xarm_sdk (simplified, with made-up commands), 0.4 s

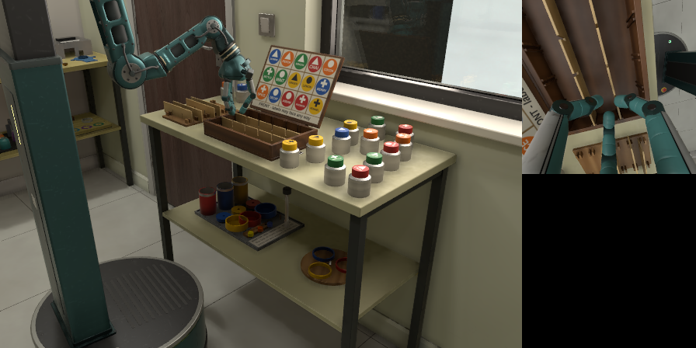R 413 -76 71, -5 -3 -100, -81 59 2, 21, tips 0 -19 152, 16 9 152, -16 9 153. Base. Camera -319 -1275 498, 51 75 -42, 82 -57 -1
arm.set_servo_cartesian([413.0, -75.9, 70.6, 178.7, -3.3, -126.0])
arm.set_gripper_position(119)
arm.move_thumb(0.0, -19.0, 152.4)
arm.move_index(15.8, 9.1, 152.5)
arm.move_middle(-16.1, 9.3, 152.8)
base.move(0.0, 0.0, 0.0)

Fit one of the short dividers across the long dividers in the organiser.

arm.set_servo_cartesian([409.1, 18.2, 69.0, 178.8, -1.8, -108.0])
arm.set_gripper_position(120)
arm.move_thumb(0.0, -18.9, 152.6)
arm.move_index(15.7, 9.7, 152.4)
arm.move_middle(-16.4, 9.7, 152.8)
